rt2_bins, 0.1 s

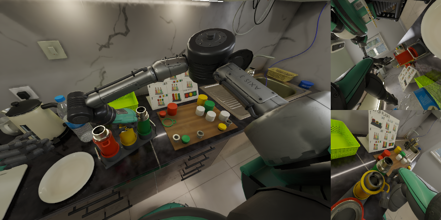R 426 -7 180, 3 2 -100, 42 -91 0, 15, tips 18 26 106, 18 68 107, 6 45 63, -10 43 56, -22 42 51. L 440 273 230, 69 -70 -20, 71 71 -1, 96, tips 15 12 123, 22 -105 124, 4 -106 125, -13 -107 121, -28 -105 102. Base. Head -23 40. Camera 94 -33 553, 68 -30 -67, -39 -92 1

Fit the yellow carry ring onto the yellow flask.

0 128 128 126 128 128 128 255 128 128 128 128 128 128 128 128 128 128 128 128 128 128 128 128 128 128 128 128 128 0 128 128 128 128 128 128 128 128 128 128 128 128 128 128 128 128 128 128 128 128
